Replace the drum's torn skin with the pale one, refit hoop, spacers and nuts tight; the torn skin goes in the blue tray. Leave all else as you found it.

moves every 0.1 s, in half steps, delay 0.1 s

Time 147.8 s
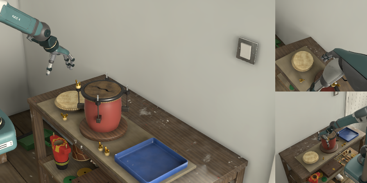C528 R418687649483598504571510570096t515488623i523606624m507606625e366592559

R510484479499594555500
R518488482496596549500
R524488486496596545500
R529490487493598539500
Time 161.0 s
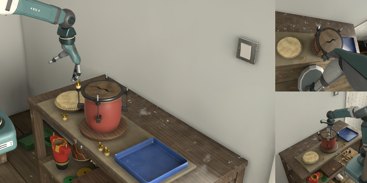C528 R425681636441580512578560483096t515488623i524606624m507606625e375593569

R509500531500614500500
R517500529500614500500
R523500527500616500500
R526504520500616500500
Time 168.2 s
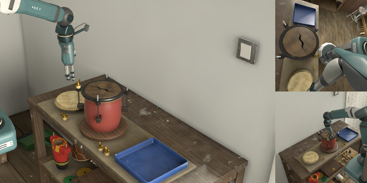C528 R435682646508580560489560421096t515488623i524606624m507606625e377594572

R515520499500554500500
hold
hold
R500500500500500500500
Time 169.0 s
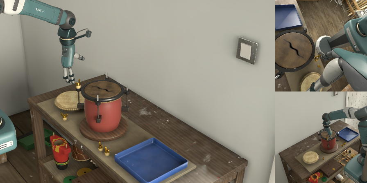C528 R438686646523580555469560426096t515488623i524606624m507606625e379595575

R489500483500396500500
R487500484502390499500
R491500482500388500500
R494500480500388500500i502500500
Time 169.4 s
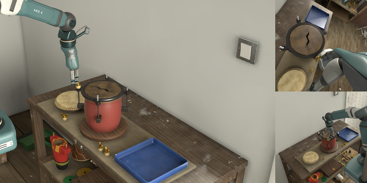C528 R433686642478580556530560426096t515488623i522606624m507606625e378594572

R498500483500388500500
R500500482500388500500i503500500
R503500483500388500500i503500500
R505500484502388499500
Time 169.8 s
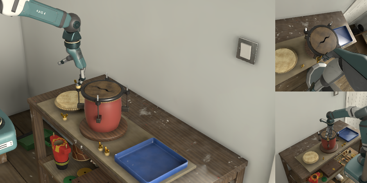C528 R432686637443580521575560472096t515488623i523607624m507606625e379594572

R509500487502388499500
R512500487500388500500i503498501
R514500488500388500500
R516500492500388500500
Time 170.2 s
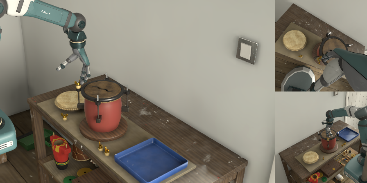C528 R434685631446580473571560536096t515488623i524607624m507606625e383595574

R516500496500388500500
R515500499500388500500
R514500502500386500500
R514500506500388500500i502499500
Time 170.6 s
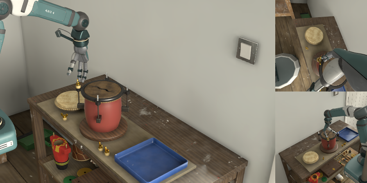C528 R440685629485580442521560577096t515488623i524606624m507606625e385596577

R514500511498388501500
R513500512498388501500
R509500513500388500500
R505500515500388500500
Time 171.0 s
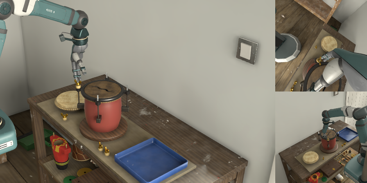C528 R445686632533580450457560567096t515488623i524605624m507606625e386597580

R502500517498388501500
R499500516498388501500
R497500515500388500500i502499500
R495498516500388500500i502498500
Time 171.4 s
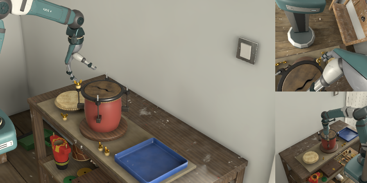C528 R446686637558580484423560521096t515488623i524605624m507606625e384596579

R492498515500388500500i502497501
R490500512498394501500i501495502
R492498506500434500500i501493502
R499500503500478500500i500493502
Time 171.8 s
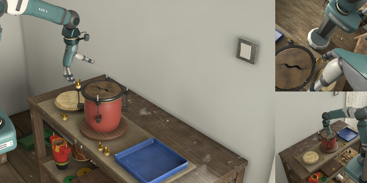C528 R444685642549580535435560454096t515488623i525604625m507606625e382595577

R503500501500496500500i500493502
R503500501i500493502
hold
Ri500493502
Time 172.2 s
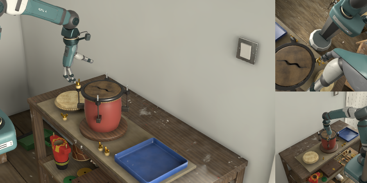C528 R444685642548580537437560451096t515488623i524601626m507606625e381595577

R504496500500506500500i500493501
R506484495500538500500
R509474487502574499500i500494501
R511478477500598500500i500499501
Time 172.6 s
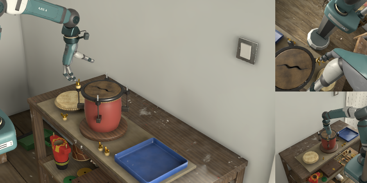C528 R445683641554580527429560464096t515488623i524595626m507606625e381595577

R512486471500610500500i500508499
R509494469500614500500i500510498
R500498469500614500500i500508498
R491500469500614500500
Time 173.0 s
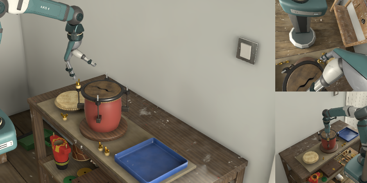C528 R446681633557580479425560528096t515488623i524603625m507606625e382595577

R485500470500614500500i500502499
R480500474500614500500
R476500479500614500500
R470500486500614500500
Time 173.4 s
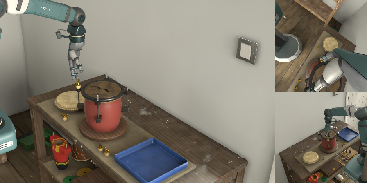C528 R441681625522580444472560575096t515488623i524602625m507606625e382595575

R467500492500614500500
R466500499500616500500
R467500506500616500500
R469500514500614500500
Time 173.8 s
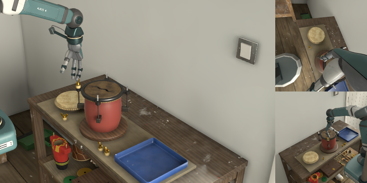C528 R433681624477580444530560574096t515488623i524602626m507606625e380594572

R472500519500614500500
R477498525500614500500
R483498529500614500500
R490500532500616500500
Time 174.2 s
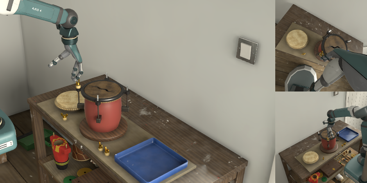C528 R426681630443580481576560526096t515488623i524602626m507606625e376593569

R495500534500614500500
R504500534500614500500
R509500531500614500500
R516500528500614500500
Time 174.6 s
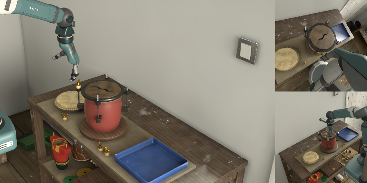C528 R426681640452580536564560452096t515488623i524602626m507606625e375593568

R522500525500616500500
R528504519500616500500
R530510514500612500500
R530520507500604500500
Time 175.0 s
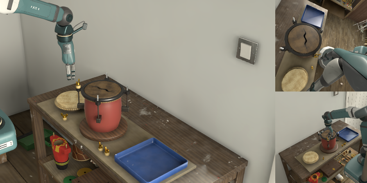C528 R432681645496580560505560420096t515488623i524602626m507606625e376593571

R527528500500590500500
R517520498500554500500
R506506499502520499500
hold
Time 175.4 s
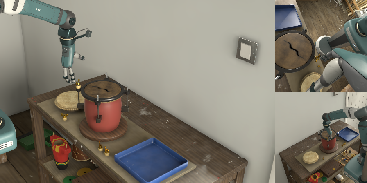C528 R438686646527580554464560428096t515488623i524602626m507606625e379594575

R499500498500500500500
R500500500500492500500
R497500495500460500500
R495500489500424500500
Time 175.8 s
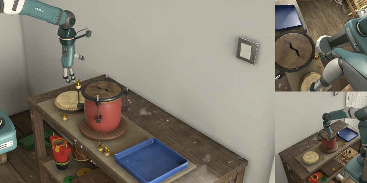C528 R438686646524580555468560427096t515488623i524602626m507606625e379594575

R493498486500406500500
R489498488500400500500
R491500487500400500500i502506498
R493500486500400500500
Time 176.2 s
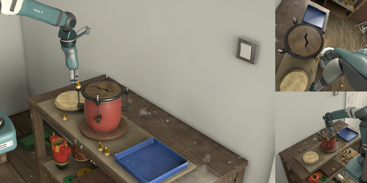C528 R434685643483580558523560423096t515488623i522602625m507606625e378594572

R496500484500400500500i503506498
R499500485500400500500i503506498
R499500485500400500500i502503499
R501500484500398500500i500499500
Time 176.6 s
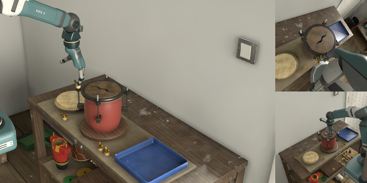C528 R432685638448580530569560459096t515488623i525608623m507606625e379594572

R503498485500400500500
R506500486500400500500i499498501
R507500487500400500500
R510500488500400500500
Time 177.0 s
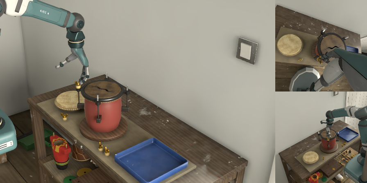C528 R433685634441580487578560517096t515488623i524606624m507606625e382595574

R512500489500400500500
R513500491500404500500
R512500494500414500500
R510498497500428500500
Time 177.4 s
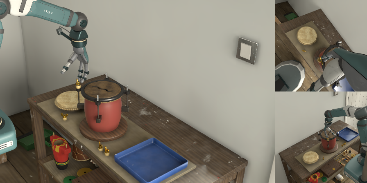C528 R436685630465580451547560565096t515488623i524606624m507606625e384596576

R508500498500446500500
R506500499500464500500
R504500498500480500500
hold
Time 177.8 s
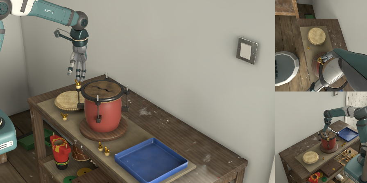C528 R438685629485580442520560577096t515488623i524606624m507606625e385596578

R500500500
hold
R500496500t500505501i500495501m500494500
R500478500t500511501i500489501m500488500
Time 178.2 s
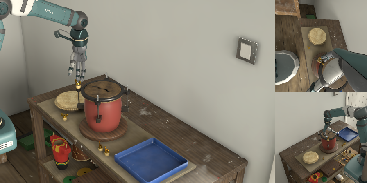C528 R438685629485580442519560577096t515488623i524606624m507606625e385596578

R500464500t500513501i500486501
R498474501504506495500t500513500i500488500m500488500
R499494503507510492500t500512500i500489500m500488500
R500504504511512490500t500513500i500489500m500488500
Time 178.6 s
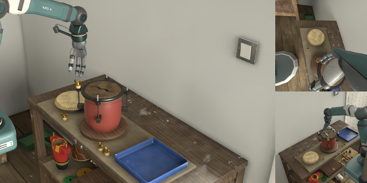C528 R438680630486581444523558578073t515503624i524590626m507592625e383595576

R503508505514514488500t500514500i500489500m500488500
R501508506516518487500t500512500i500489500m500488500
R501508506520520486500t500501500i500499500m500499500
R500510509523522484500t500505499i500497499m500497499
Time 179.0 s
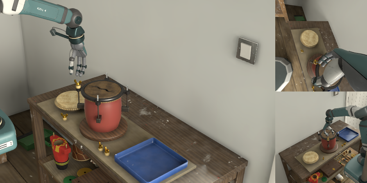C528 R439682631487588454537547580044t515518624i524577626m507577626e380594572

R499512507526522485500t500502500i500496500m500496500
R499512507526522485500m500495500
R500512509527522486500t500499500i500500501m499500500
R499512507527522486500t500505500i500498500m500498500
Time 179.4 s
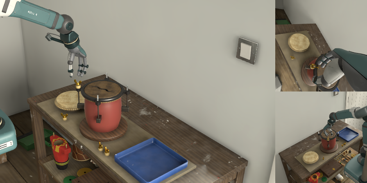C528 R439685634492596473555527579039t515520624i524573626m507574625e374592566

R501512506526520489500t500502500i500499500
R500510504522516491500t500503500i500496499
R500510504519512493500t500499500i500499500m500499500
R500508504517510494500
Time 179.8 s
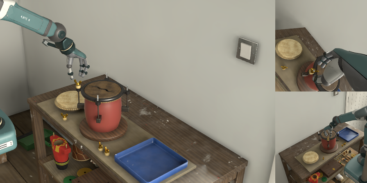C528 R439688636497600492567508574035t515522624i524571625m507572625e369592562

R499506503513508495500i500501500
R499504503508506498500
R500502500504502498500
R500500500
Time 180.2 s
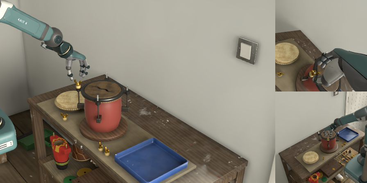C528 R439689637500600500571501570036t515521624i524572625m506572625e368592560

hold
R500502500
R500514500
R500526500
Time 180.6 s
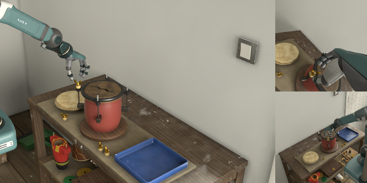C528 R439689637500600500571500571036t515521624i524572625m506572625e368592560

R500532500
R503532501
R502532499
R500532500
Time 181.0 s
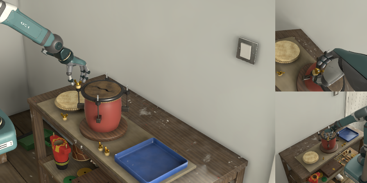C528 R440696637500600500571500571036t515521624i524572625m506572625e370592563

R500520500
R500506500
hold
hold
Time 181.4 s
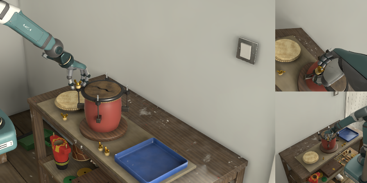C528 R440699637500600500571500571036t515521624i524572625m506572625e373592565

Rt500505500i500495500m500495500
hold
Ri500495500m500495500
Rt500504500i500495500m500495500
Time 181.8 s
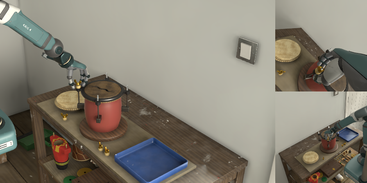C528 R440699637500600500571500571028t515525624i524568625m506568625e373592565

Rt500504500i500495500m500495500
Ri500495500m500495500
Rt500504500i500495500m500495500
Rt500504500i500495500m500495500
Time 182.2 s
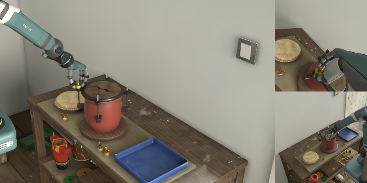C528 R440699637500600500571500571019t516529624i524563625m506563625e373592565

Rt500504500i500495500m500495500
Rt499500500i500499500m500499500
Rt500504499i499498499m500498499
Rt500509497i499496498m500496497
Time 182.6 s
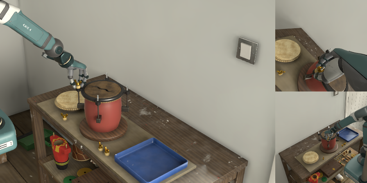C528 R440699637500600500571500571016t515529625i524560626m506560626e373592565

Rt501510497
R500492500i499495499m500495498
R500482500t501509498
R500470500
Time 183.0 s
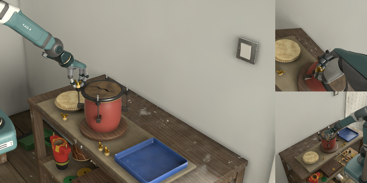C528 R440698637500600500571500571014t515531624i524560626m507560625e372592565

R500462500
R500460500
R500462500
R500476500
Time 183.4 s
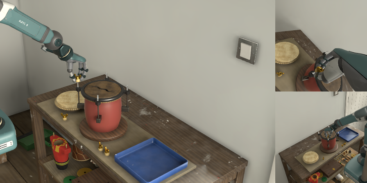C528 R440690637500600500571500571014t515531624i524559626m507560625e369592561

hold
hold
R481494507500496500500
R461490516500490500500
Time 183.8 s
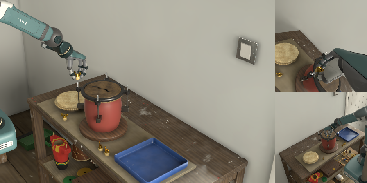C528 R439688637500600500571500571014t515531624i523559626m507560625e367592560

R439506522500484500500
R432532526500482500500
R455564521500488500500
R479590511
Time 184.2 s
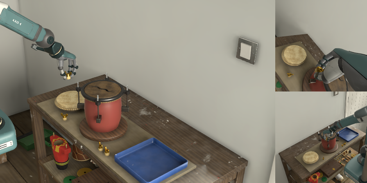C528 R427692642501600500562499578014t516531624i523559626m507560625e366592558

R491602505501498502500
R496602502
R498600501500500500500
R500602500
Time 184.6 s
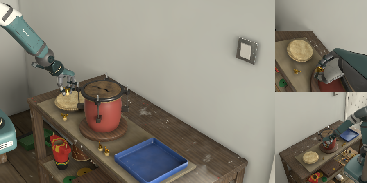C528 R426714642500600500561500579014t516531624i523559626m507560625e375593570

R500602500
R500600500
R499592498
R499582498
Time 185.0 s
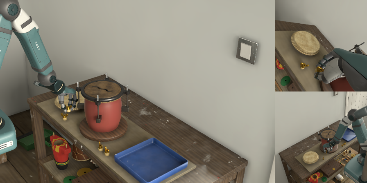C528 R426736642500600500561500579014t516531624i523559626m507560625e389600588

R500562500
R500542500
R500526500
R500520500
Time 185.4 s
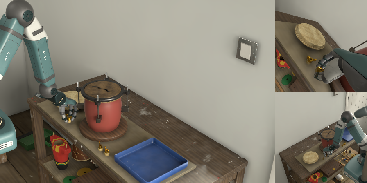C528 R426748642500600500561500579014t516531624i523559626m507560625e398609600

R500512500
hold
hold
hold
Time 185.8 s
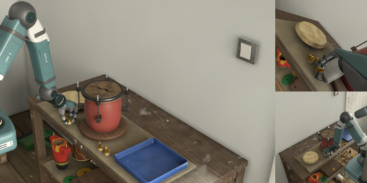C528 R426750642500600500561500579014t515531624i523559626m507559625e399611602

Rt501505499i500497499m500498499
Rt500501500i500500501m500499500
Rt500498500i500502500m500502500
Rt500496500i499504500m500504500
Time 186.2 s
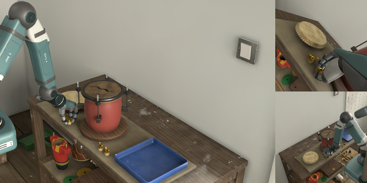C528 R426750642500600500561500579015t516530625i524560626m507560626e399611602

Rt500491500i500512499m500511500
Ri500512499m500510500
Rt500497500m500506500
Ri500502500
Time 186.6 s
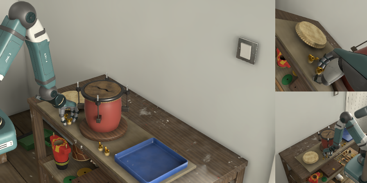C528 R426750642500600500561500579031t515523625i523569625m507569626e399611602

Ri500499500
Ri500498500
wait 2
R500472500t500506500i500496500m499495500
R500440500
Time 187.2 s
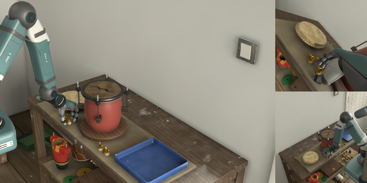C528 R426749642500600500561500579032t516523625i523570625m507570625e399611602

R499406498i500496500
R499386498t500502499i500499500
R500374500t500506499i500498500m500497499
R500368500t500501500i501500500m500499500
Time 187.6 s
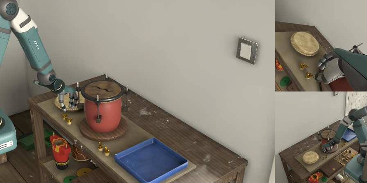C528 R426728642500600500561500579022t516529624i523566625m506565625e388600587

R500364500t500504499i500498500m500497499
R505364502500500500500t499497500i500499500m500501500
R525372505504504495500
R553388511510510493500
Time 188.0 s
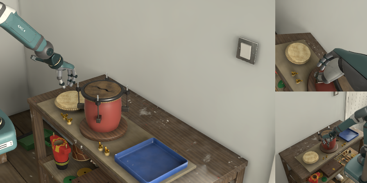C528 R427699643501600501562498579018t515531624i524565625m506564625e371592565

R588420518516514487500
R616450524520518481500
R625464526522518477500
R625464521525516474500
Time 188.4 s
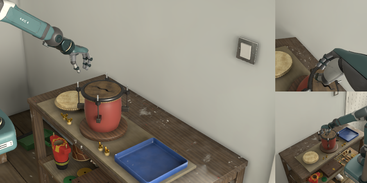C528 R447683647512598513569482570021t515529624i524565625m506565625e369592562

R615446513532514466500
R598426502538514456500
R561398483546510445500
R527380468551508438500
